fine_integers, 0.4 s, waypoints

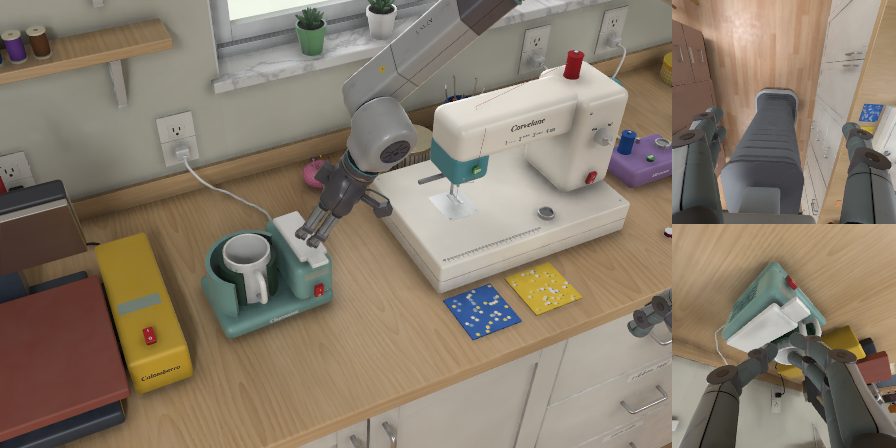R 531 -677 180, 40 -30 -87, 60 80 0, 11, tips 0 -16 148, 12 14 150, -12 11 149. L 411 -68 450, 0 0 -100, 0 -100 0, 126, tips 0 75 145, 12 -74 147, -12 -74 147. Camera 837 142 958, -30 -69 -66, -91 41 -2
53077,-67680,17966,8383,24983,-2232,1117,0,-1557,14766,1151,1417,14992,-1151,1124,14913,41143,-6844,44963,-31381,-5,57,12610,0,7514,14545,1152,-7404,14655,-1151,-7405,14655

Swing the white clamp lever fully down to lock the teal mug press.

50066,-65402,25889,8371,24961,-2226,12610,0,-7614,14577,1151,7516,14713,-1151,7363,14707,40940,-6534,45039,-31408,-9,21,12610,0,7514,14545,1151,-7404,14655,-1152,-7405,14655
